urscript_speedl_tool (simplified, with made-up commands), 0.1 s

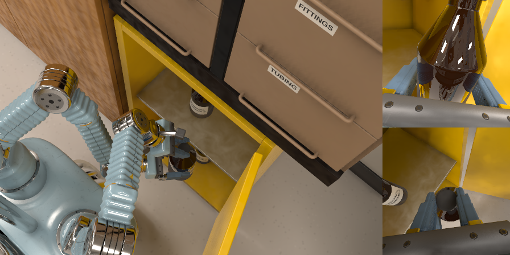R 50 1280 433, 62 78 2, 4 0 -100, 35. L 56 1403 433, 98 17 11, 12 0 -99, 83. Camera 1509, 5 93 36, 100 -6 0

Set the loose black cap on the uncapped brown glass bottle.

right: speedl(in_tool([-0.004, -0.003, -0.001, -0.06, 0.05, 0.14]), a=5)
right: rq_move(114)
left: speedl(in_tool([0.000, 0.000, 0.000, 0.00, 0.00, 0.00]), a=5)
left: rq_move(55)
